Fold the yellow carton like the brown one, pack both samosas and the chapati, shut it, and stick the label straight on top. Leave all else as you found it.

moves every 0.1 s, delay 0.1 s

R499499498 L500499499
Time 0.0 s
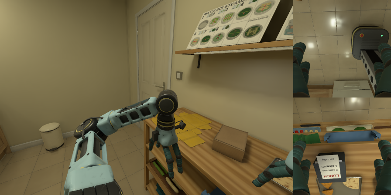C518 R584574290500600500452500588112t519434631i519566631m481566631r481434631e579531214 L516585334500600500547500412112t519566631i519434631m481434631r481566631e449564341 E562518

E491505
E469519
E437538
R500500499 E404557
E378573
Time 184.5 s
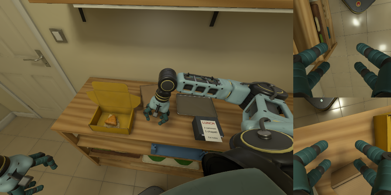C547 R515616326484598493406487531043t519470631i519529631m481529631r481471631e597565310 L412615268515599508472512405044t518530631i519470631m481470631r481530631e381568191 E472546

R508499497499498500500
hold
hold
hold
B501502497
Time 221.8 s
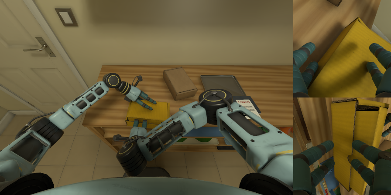C555 R494630297506575566507433574027t518479631i519522632m481523631r481479631e558583295 L502628335573568495540451422086t518551631i519449631m481449631r481552631e414594278 E500554

R502500498e515543470 Lt500499500i500501500m500501500r500498500
R503503495e512534474 L501502498504500500500t500497500i500504500m500504500r500496500
R505507491e509522481 L501503497509500501500t500493501i500510501m500510501r500490501
R507512490 L501504495513500502500t500488500i500518500m500518500r500481501
R508516492 L501505495515499503500t500501500i500499500m500499500r500497500
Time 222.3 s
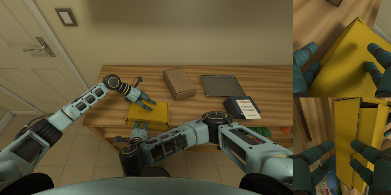C555 R495632295507574566507433574026t518479631i519522632m481521631r481479631e563596285 L502629334573569500540458419070t518544631i519458632m481455632r481548631e412595276 E500554

R509519496 L500505496513499502500
R509519498 L501503497m500492499
R507516500 L501502498t500502500m500496500
R505509500 Lm500499500r500502500
hold
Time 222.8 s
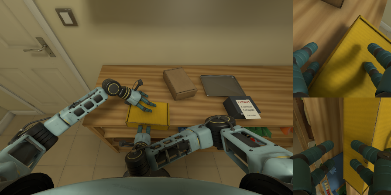C555 R498640295507574567507433574026t518479631i519521632m481521631r481479631e566598283 L502630334572569508541468415080t518548631i519452632m481451631r481548631e410596274 E500554

hold
hold
R507499500 L499486504
R513499500500501501500 L496472509501501502500t500496500i500504500m500504500r500495501
R518499501 L490465510500505506500
R519499501 L484469508499509511500t500496500m500504500r500495500
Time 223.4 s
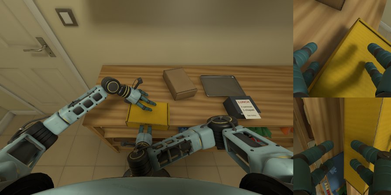C555 R501640295506574567507433574026t518479631i519521632m481521631r481479631e570597283 L501625336571570508541468415077t518546631i519454632m481453631r481547631e410593277 E500554

R515499505500499500500e516493504 L480477504498512515500t500496500i500504500m500504500r500496500
R509500508500498500500e512492505 L478484501498514517500t500490500i500510500m500510500r500491500
R505500511500497500500e510491506 L477488499498515517500t500497500i500504500m500505500r500495500
R503500512500496500500 L476489499498516518500t500491499i500515499m500515499r500485499
R503499513500495500500 L476490499498516518500t500495500i500504500m500508500r500492500
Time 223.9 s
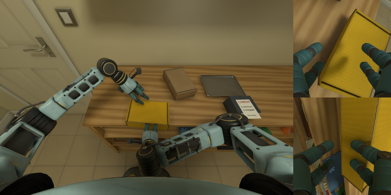C555 R506639299504575567505433574025t518479631i519521632m481521631r481479631e576594285 L491616337552585493529475408058t518538631i519463632m481463631r481537631e411584285 E500554

R503499513500495500500 L477490499497516518500t500490500i500509500m500512500r500491500
R504499513500495500500 L478490499497515518500t500496500i500506499m500505499r500495499
R504499511500496500500 L477490498498515519500t500490498i500517496m500515496r500484496
R505495500502497500500 L477491498498516519500t500491500i500505500m500505500r500495500
R506489489504498500500t500501500i500499500m500499500r500502500 L477491498498516518500t500489501i500508501m500508501r500492501e509475515
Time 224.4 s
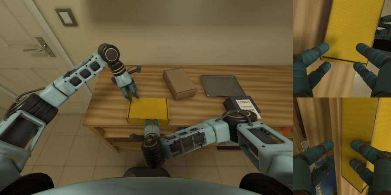C555 R507639304500574567501433574025t518479631i519521632m481521631r481479631e580591286 L481613336528594482515477404033t518526630i519477630m481477629r481523630e415575292 E500554

R507486485510499500500 L478491498498516518500t500492501i500505502m500505502r500495502e506469514
R506485488515499500500t500502499i500498499 L478491498498514517500t500495499i500511498m500510498r500490498e504467513
R506485492519499500500t500505499i500492498m500493498r500506498 L484493498498510512500t500496500i500504500m500503500r500497500e504476509
R505486495520499501500t500501500i500498500m500499500r500502500 L491496499499505507500t500494498i500508497m500508497r500492497
R505486497521499501500t500504499i500493498m500493498r500507498 Lt500486494i500518492m500517492r500482492
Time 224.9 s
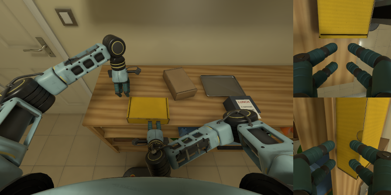C555 R509633300498561579499421561018t518483631i519517631m481517631r481482631e579591286 L472610336502597476501476403014t518515631i519486630m481485630r481515630e416565296 E500554

R506487497521499500500t500499500i500501500m500501500r500499500e498508495 L500499499t500497499i500504499m500503499r500497499
R506486497521500500500t500504499i500494498m500494498r500506498e500511491 Lt500495498i500509497m500508497r500492497
R505487497520500500500t500499501i500502501m500502501r500498501e504514486 Lt500507503i500491504m500492504r500508504
R504491498514500500500t500504499i500494498m500494498r500506498e504511488
R502496498t500499500i500502501m500502501r500498501
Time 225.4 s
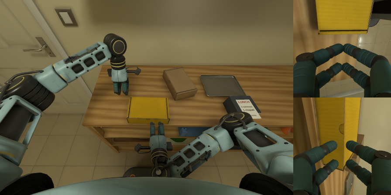C555 R511627299497535594500406535013t518484631i519514630m481514630r481486630e580595282 L471610336500597476501476403003t518511629i519492629m481491629r481509629e416564296 E500554

Rt500499500m500502501r500498501 Lt500502501
R500499499501500500500t500498501
Ri500502501
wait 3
L500500499
hold
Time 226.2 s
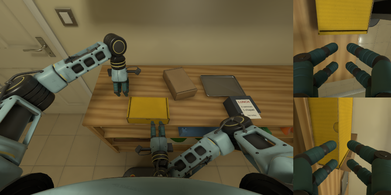C555 R512626299497531595499405531016t518484631i519516631m481516631r481484631e580596281 L471610336500597476501476403013t518515631i519486631m481486631r481514631e416564297 E500554

L499500499
hold
hold
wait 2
B500496500
B499489500
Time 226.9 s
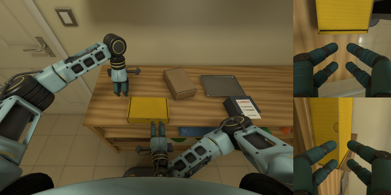C555 R512626299497531595499405531016t518484631i519516631m481516631r481484631e580596281 L471610336500597476501476403013t518515631i519486631m481486631r481514631e417564296 E500554

R502500499 B499481500
B499473500
B499465500
B498459501
B497453501
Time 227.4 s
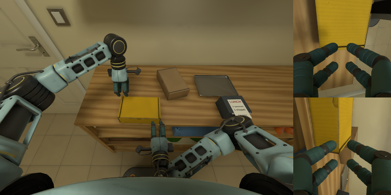C555 R512626299497531595499405531016t518484631i519516631m481516631r481484631e581595281 L472610336500597476501476403013t518515631i519486631m481486631r481514631e417564296 E500554

B497448501
B497443500
B497440500
B497437501
B497434501
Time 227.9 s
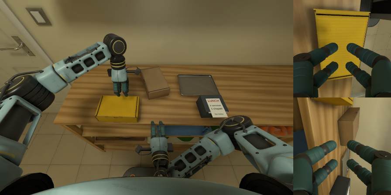C555 R512626299497531595499405531016t518484631i519516631m481516631r481484631e580596281 L471610336500597476501476403013t518515631i519486631m481486631r481514631e416564296 E500554

B497433500
B497433500
B497434501
B497436501
B497439501
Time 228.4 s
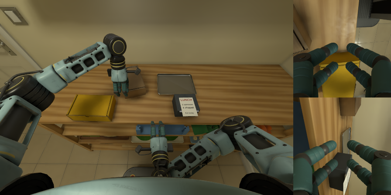C555 R512626299497531595500405531016t518484631i519516631m481516631r481484631e579596281 L471610336500597476501476403013t518515631i519486631m481486631r481514631e416564296 E500554

B497442501
B498447500
B498452500
L499500499 B498458500
B498464501
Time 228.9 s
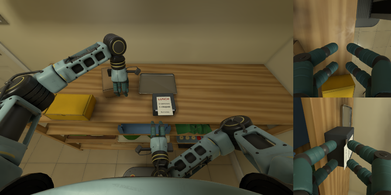C555 R511626299497531595500405531016t518484631i519516631m481516631r481484631e577596281 L471610336500597476501476403013t518515631i519486631m481486631r481514631e413564296 E500554

B498472500
B499479500
B500487500
B500494500
hold
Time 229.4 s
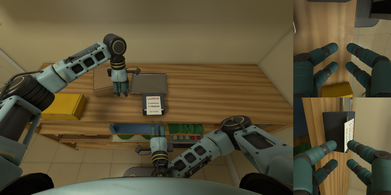C555 R511626299497531595500405531016t518484631i519516631m481516631r481484631e579596281 L471610336500597476501476403013t518515631i519486631m481486631r481514631e415564296 E500554

hold
hold
hold
hold
hold
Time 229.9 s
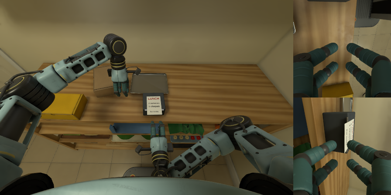C555 R512626299497531595499405531016t518484631i519516631m481516631r481484631e580596281 L471610336500597476501476403013t518515631i519486631m481486631r481514631e416564297 E500554

hold
hold
R498503512e506502495
R496507526e511504491
R496508534e512504490
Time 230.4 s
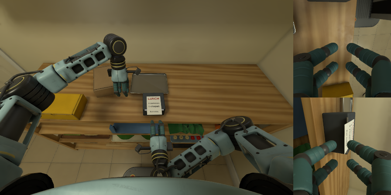C555 R511627303498531595499405531016t518484631i519516631m481516631r481484631e581596280 L471610336500597476501476403013t518515631i519486631m481486631r481514631e416564297 E500554

R496507534e508501495
R498504529e505497500
R499502523500500500500e503495503
R500500514
hold
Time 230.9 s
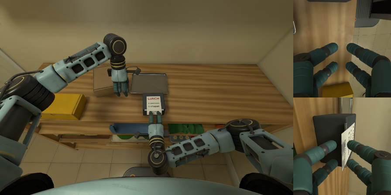C555 R510629315498531595500405531016t518484631i519516631m481516631r481484631e584596279 L471610336500597476501476403013t518515631i519486631m481486631r481514631e416564296 E500554

hold
R500500500t500505500i500495500m500496500r500504500
hold
Rt500505500i500495500m500496500r500504500
Rt500505500i500495500m500496500r500504500
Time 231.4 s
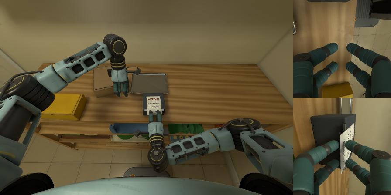C555 R510629316498531595500405531005t518489631i519511631m481512631r481488631e584595280 L471610336500597476501476403013t518515631i519486631m481486631r481514631e416564296 E500554

Rt500505500i500495500m500496500r500504500
Rt500505500i500495500m500496500r500504500
Rt500504500i500495500m500496500r500504500
Rt500501500i500500499m500496500r500504500
Rt500503499i500496498m500498499r500502499
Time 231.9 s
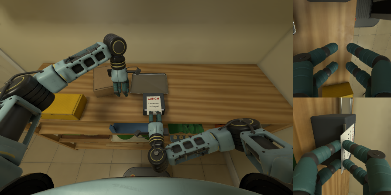C555 R510629316498531595500405531000t518493632i519508632m481508631r481492631e584595280 L471610336500597476501476403013t518515631i519486631m481486631r481514631e416564297 E500554

Rt500508496i500488494m500491495r500509495
Rt500512494i500481491m500484492r500516492
Rt500513493i500479489m500482490r500518490
Rr500517491
Rm500483491
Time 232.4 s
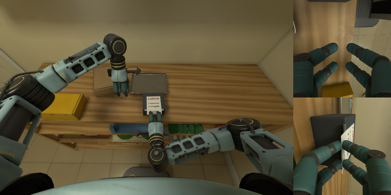C555 R510629316498531595500405531000t518495631i519506631m481506630r481494630e584595280 L471610336500597476501476403013t518515631i519486631m481486631r481514631e416564296 E500554

Ri500481490
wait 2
R500495498
R501489496
R501483494
R500479491
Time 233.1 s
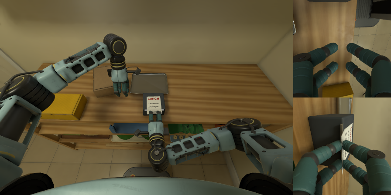C555 R510626315498532595499405532000t518495630i519506631m481506630r481495630e584595279 L471610336500597476501476403013t518515631i519486631m481486631r481514631e416564296 E500554

R500475488501500500500
R499473487e501505494
R495469488499501500500e497512489
R490466492498502500500e489518485
R479469508495504500500e474522486
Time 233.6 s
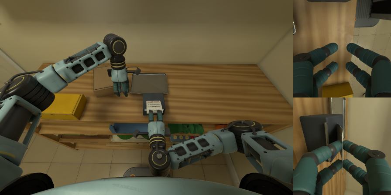C555 R508614311498533594500406533000t518495630i519506631m481506630r481495630e583598277 L471610336500597476501476403013t518515631i519486631m481486631r481514631e416564296 E500554

R472476523493505500500e464523487
R477486523494504500500e469517490
hold
R496498504
hold
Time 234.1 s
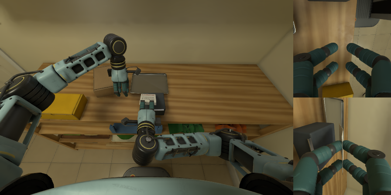C555 R501608317503540592501408540000t518495630i519506631m481506630r481495630e573604273 L472610336500597476501476403013t518515631i519486631m481486631r481514631e417564296 E500554

hold
hold
B500502500
B500507500
B501514500
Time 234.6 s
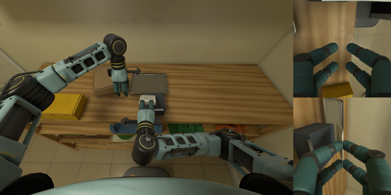C555 R501608317503539592502408539000t518495630i519506631m481506630r481495630e572604273 L471610336500597476501476403013t518515631i519486631m481486631r481514631e415564296 E500554

B501521500
B501529500
B502535500
B502541500
B502547500
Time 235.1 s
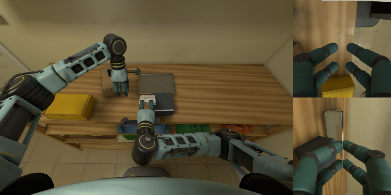C555 R501608317503539592501408539000t518495630i519506631m481506630r481495630e575604273 L471610336500597476501476403013t518515631i519486631m481486631r481514631e418564296 E500554

B503552500
B503555500
B503559500
B503562499
Ri500480489r500514492 B503563499
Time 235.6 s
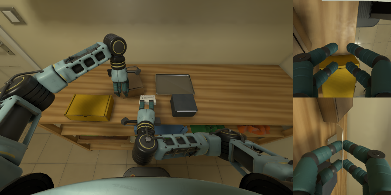C555 R501608317503539592501408539000t518495630i519506631m481506630r481495630e573604273 L471610336500597476501476403013t518515631i519486631m481486631r481514631e416564296 E500554

B503564500
B503565500
B503564500
B503562500
B503560500
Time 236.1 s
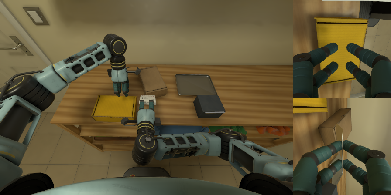C555 R501608317503539592501408539000t518495630i519506631m481506630r481495630e574604273 L472610336500597476501476403013t518515631i519486631m481486631r481514631e417564296 E500554

B503556500
B503552500
B502548500
B502543500
B502536500
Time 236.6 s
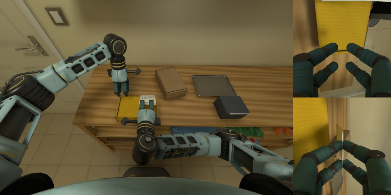C555 R501608317503539592501408539000t518495630i519506631m481506630r481495630e574604273 L472610336500597476501476403013t518515631i519486631m481486631r481514631e417564296 E500554

B502530500
B501523500
B500516499
B500509499
hold
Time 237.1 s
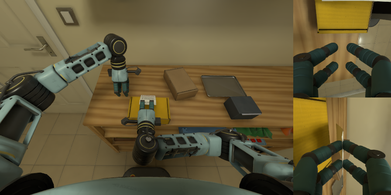C555 R501608317503539592501408539000t518495630i519506631m481506630r481495630e574604273 L472610336500597476501476403013t518515631i519486631m481486631r481514631e417564296 E500554

hold
Rt500511495m500483490r500514493
hold
hold
R502509499 L520504498500501500500e515494507
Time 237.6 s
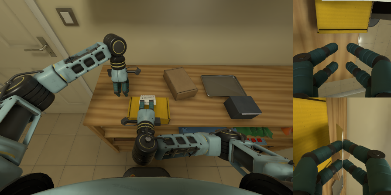C555 R501608317503539592501408539000t518495631i519506631m481506630r481495630e573604273 L471610336500597476501476403013t518515631i519486631m481486631r481514631e416564296 E500554

R506519500500499500500 L542509498e531494512
R508524501 L559512499500502500500
R507522501 L564513499
R504518498 L562515498
R500514495 L555518498501501499500
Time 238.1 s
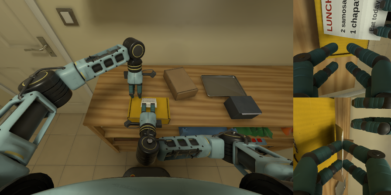C555 R502617318502539592501408539000t518495631i519506631m481506630r481495630e576605271 L495616336499597475499475403013t518515631i519486631m481486631r481514631e433564301 E500554

R499512494 L538523498501501499500
R499511495 L522526498
L508525498
R500504501 L502520499
R500501503 L500515499
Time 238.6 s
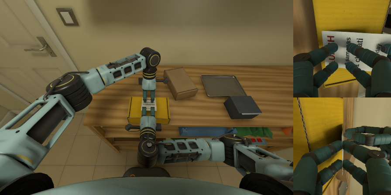C555 R502621317502539592501408539000t518495631i519506631m481506630r481495630e577606269 L503625336499597476498476403013t518515631i519486631m481486631r481514631e444568301 E500554

R500500504 L500511499
L500507499
hold
Lm500499501
hold
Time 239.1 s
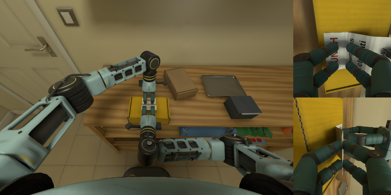C555 R503621318502539592501408539000t518495631i519506631m481506630r481495630e577606270 L503627336500597476498476403011t518514631i519487630m481487630r481514631e445569301 E500554

Li500498501
hold
Lm500497502
Rt500508496i500485492m500487494r500511495 Li500497502
Rt500503499i500495498m500496498r500504499
